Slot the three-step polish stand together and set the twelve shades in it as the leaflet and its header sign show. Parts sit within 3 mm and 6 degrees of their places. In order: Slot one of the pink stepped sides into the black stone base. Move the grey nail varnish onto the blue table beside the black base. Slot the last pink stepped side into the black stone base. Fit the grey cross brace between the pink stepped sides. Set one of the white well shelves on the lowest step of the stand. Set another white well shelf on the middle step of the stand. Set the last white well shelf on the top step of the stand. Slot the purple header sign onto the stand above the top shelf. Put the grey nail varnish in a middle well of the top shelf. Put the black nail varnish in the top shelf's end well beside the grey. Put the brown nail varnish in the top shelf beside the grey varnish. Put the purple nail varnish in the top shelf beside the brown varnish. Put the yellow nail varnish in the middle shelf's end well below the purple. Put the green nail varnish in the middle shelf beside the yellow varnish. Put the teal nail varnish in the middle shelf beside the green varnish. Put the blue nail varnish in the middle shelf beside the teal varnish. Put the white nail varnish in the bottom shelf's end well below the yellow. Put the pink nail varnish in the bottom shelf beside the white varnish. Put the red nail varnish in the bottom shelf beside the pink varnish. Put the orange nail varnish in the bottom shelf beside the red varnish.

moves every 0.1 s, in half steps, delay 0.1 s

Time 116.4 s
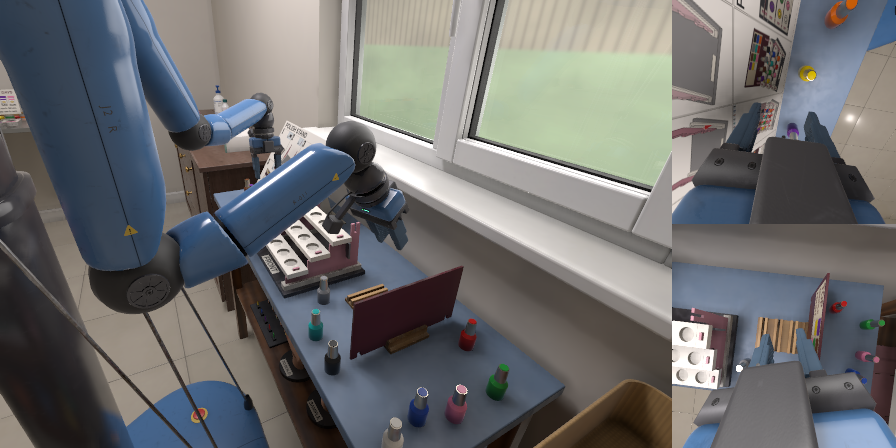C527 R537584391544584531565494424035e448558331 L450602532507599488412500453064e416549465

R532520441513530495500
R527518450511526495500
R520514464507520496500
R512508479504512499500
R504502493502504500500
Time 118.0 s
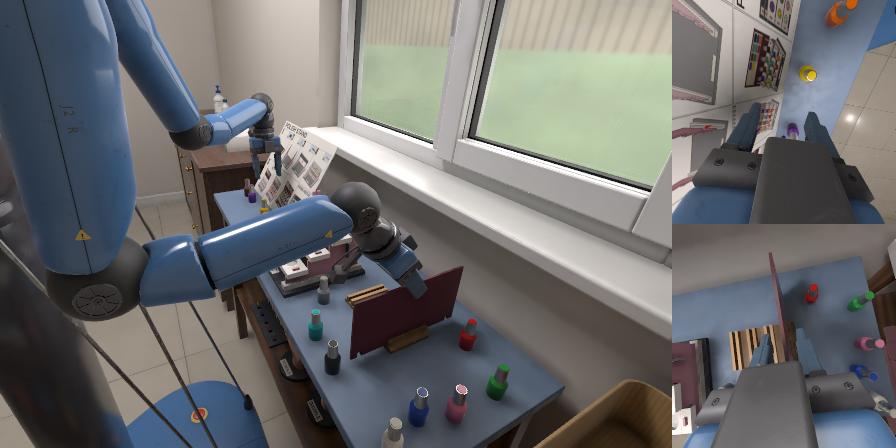C527 R544599379553580528547500412035e442558328 L450602532507599488412500453064e416549465

R500500500
hold
hold
hold
hold
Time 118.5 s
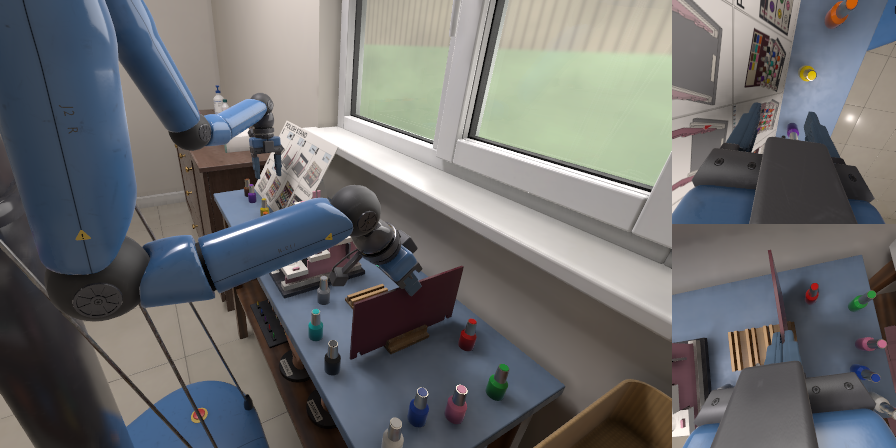C527 R544599379553580528547500412005e442558328 L450602532507599488412500453064e416549465

hold
R500472500
R499444502500498500500
R492428518500490498500
R484424537500482498500
R478422554502472500500
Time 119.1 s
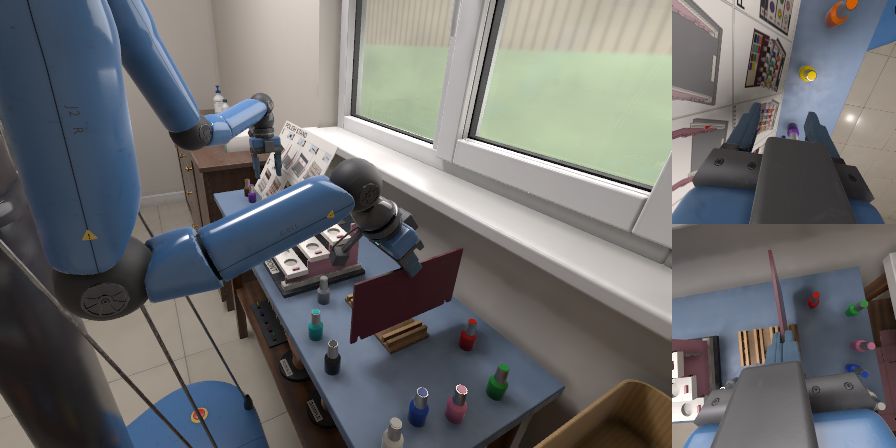C527 R542586383551580531553499415005e444558329 L450602532507599488412500453064e416549465

R473426568502464500500
R472430572500462500500
R471434570500462500500
R469436571502462500500
R469440571502462500500
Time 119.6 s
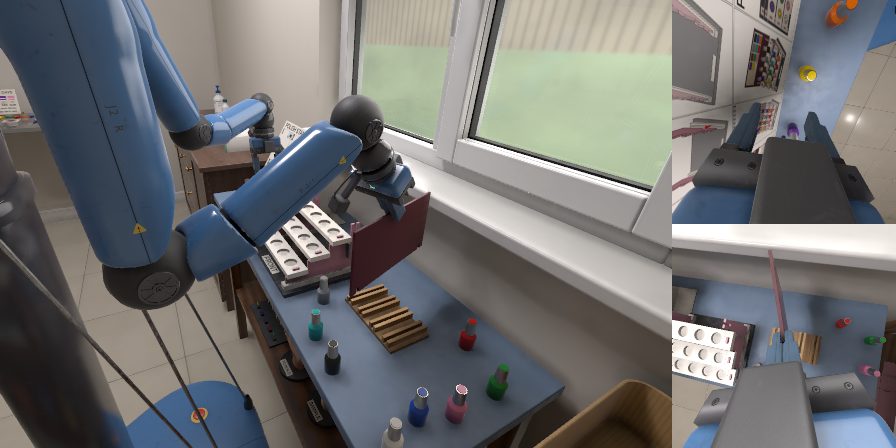C527 R534567402537580547579500438005e455558335 L450602532507599488412500453064e416549465

R469446569500462500500
R469452569500462500500
R469462569502462500500
R469468569502462500500
R468476567500462500500
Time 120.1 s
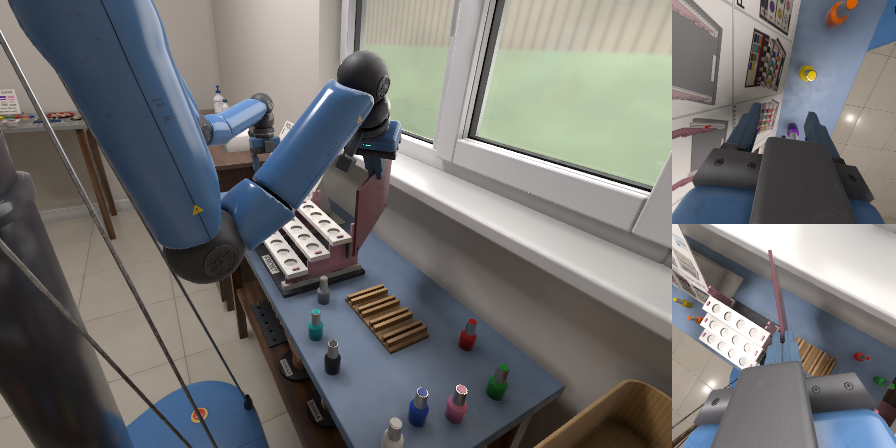C527 R526555421518580557596500470005e467556346 L450602532507599488412500453064e416549465

R466482567500462500500
R466490567502462500500
R468496565502464500500
R470502565500464500500
R468506565500462500500
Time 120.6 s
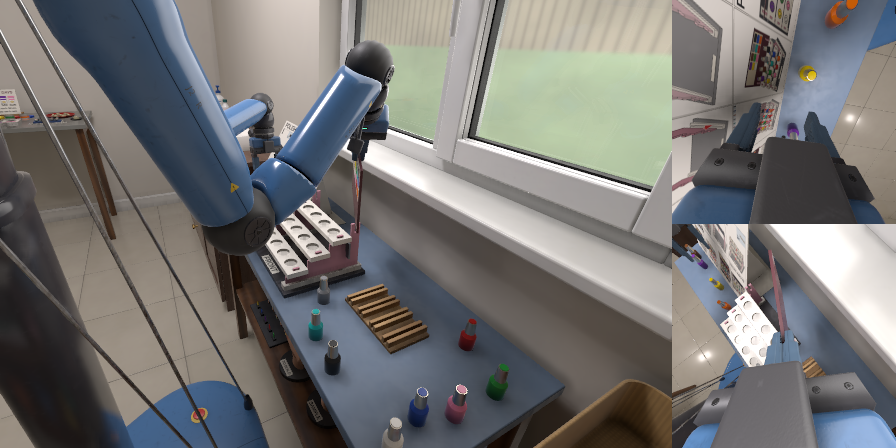C527 R517554440496580560600500506005e474552357 L450602532507599488412500453064e416549465

R467512563502462500500
R469516563502464500500
R471520560500466500500
R471522554500468500500
R477518542500474500500
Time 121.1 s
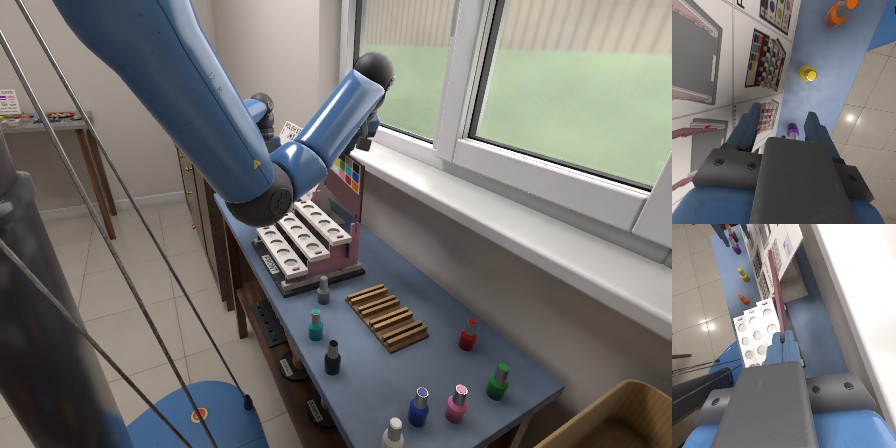C527 R509559457476580555592500540005e479547368 L450602532507599488412500453064e416549465

R486512528500484500500
R493506512502492500500
hold
hold
hold
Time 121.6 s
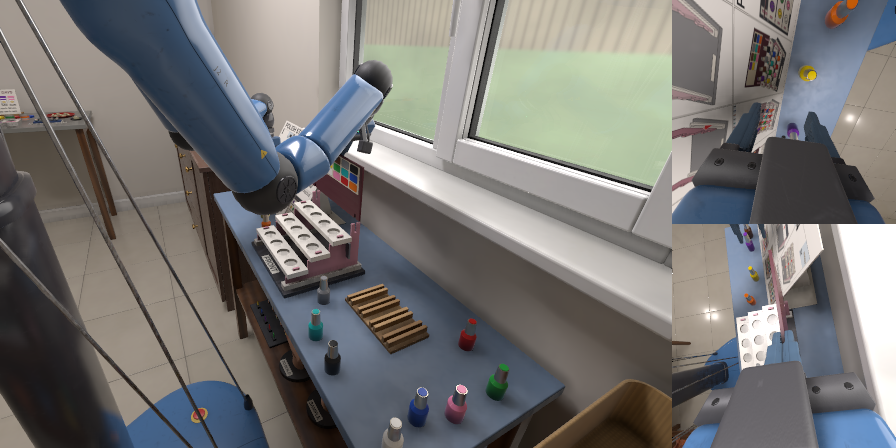C527 R507561461472580553588500547005e479545370 L450602532507599488412500453064e416549465

hold
R500498500
R500504500
R502514500498500499500
R501520498
R500520498
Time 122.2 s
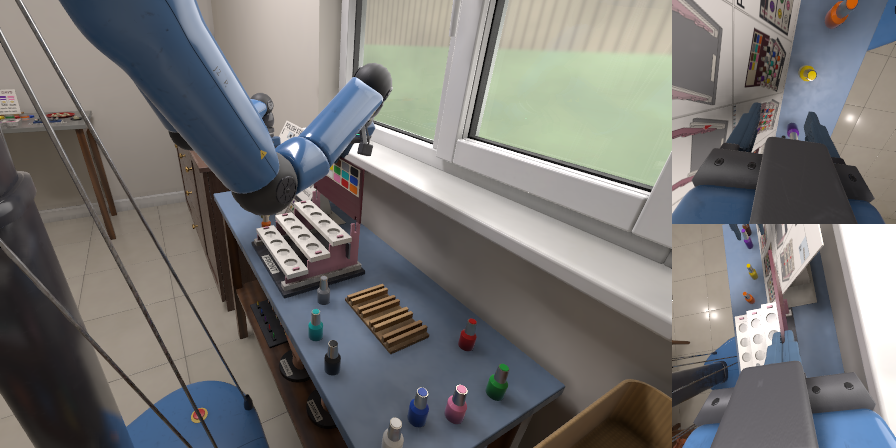C527 R507564461473581552588500547005e479545370 L450602532507599488412500453064e416549465

R500522498
R500522500
R500516500
hold
hold
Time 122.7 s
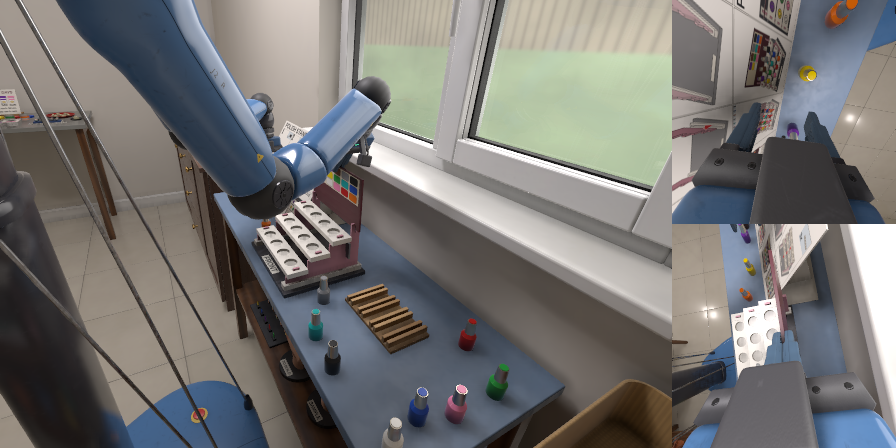C527 R507569461473581552588500547005e478546369 L450602532507599488412500453064e416549465

R500498500
hold
R500502500
R500510500
R500516498
R500518498
R500516498500502500524
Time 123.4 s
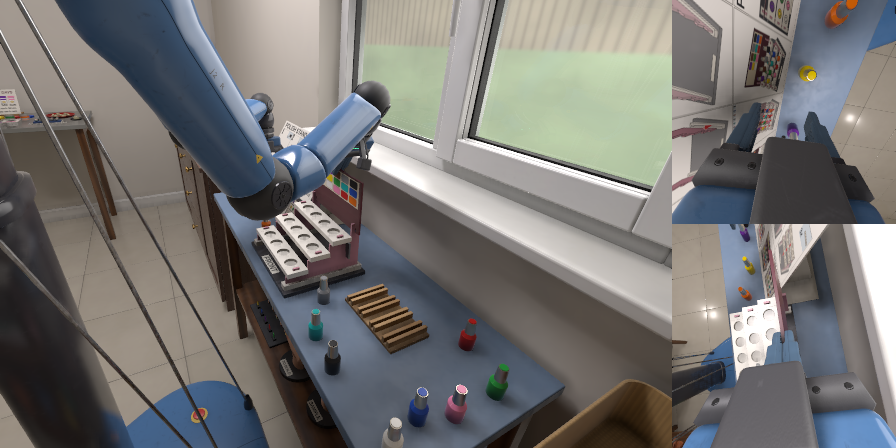C527 R507571461473581553588500547005e478547368 L450602532507599488412500453064e416549465

R500508500
R500502500
hold
hold
hold
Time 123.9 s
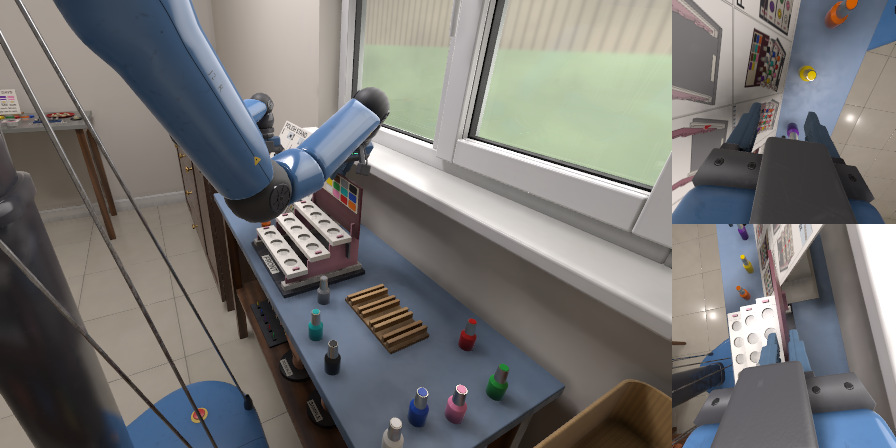C527 R507573461473580553589500546029e477547368 L450602532507599488412500453064e416549465

hold
hold
hold
R500480498
R500458498500500500514
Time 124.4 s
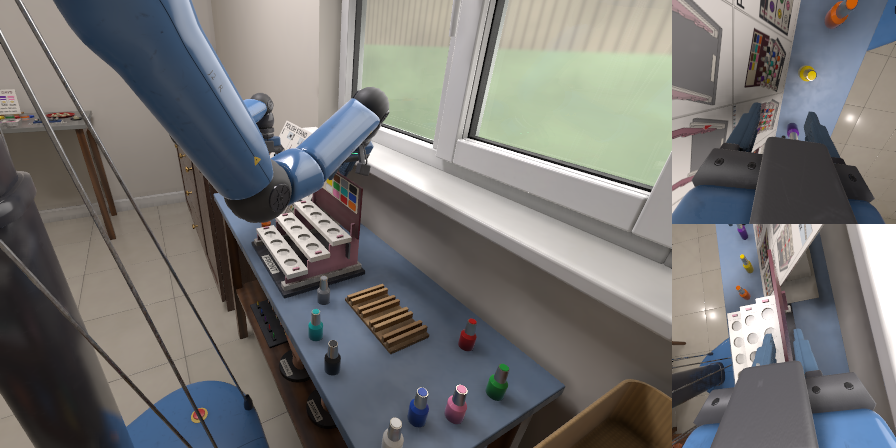C527 R507572461473581553589500546029e477547368 L450602532507599488412500453064e416549465

R500436490498504500500
R497428476498510500500
R496444458498520500500
R495474442496526501500
R492504432496530499500
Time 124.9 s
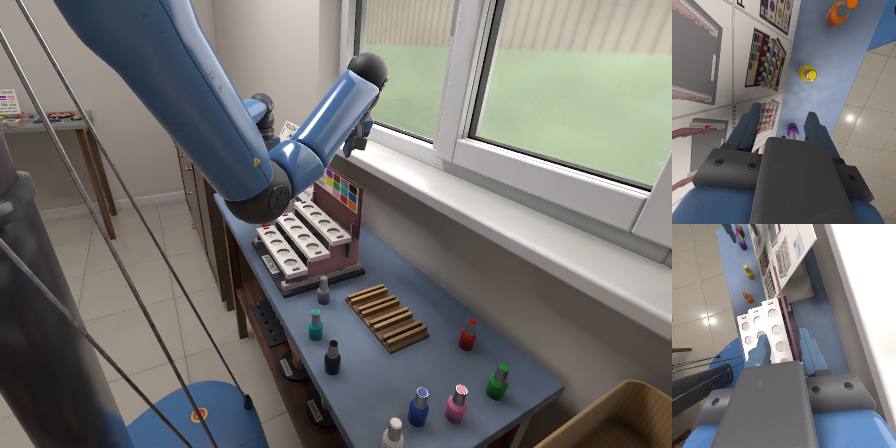C527 R506558452480582554594501533043e476549365 L450602532507599488412500453064e416549465

R493526426496534499500
R493548426494534501500
R493562428494534501500
R494574430496532499500
R495580433496530499500
